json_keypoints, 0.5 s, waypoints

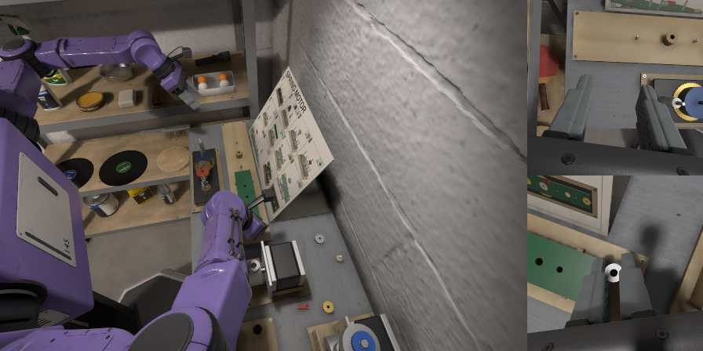R 518 -117 61, 46 10 -88, 20 -98 0, 15. L 523 344 188, 45 -22 -87, -43 -90 0, 44. Base. Camera 374 -417 721, 29 54 -79, 87 -49 -2
{"right": {"points": [463.7, -128.4, 166.7, 514.8, -99.8, 60.5, 521.8, -133.6, 60.5]}, "left": {"points": [469.2, 370.6, 292.1, 509.4, 315.3, 188.3, 537.3, 373.4, 188.3]}, "base": [0.0, 0.0, 0.000]}

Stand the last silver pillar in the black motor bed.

{"right": {"points": [463.7, -128.4, 186.7, 515.2, -101.3, 80.5, 521.6, -132.1, 80.4]}, "base": [-0.1, 0.0, 0.000]}
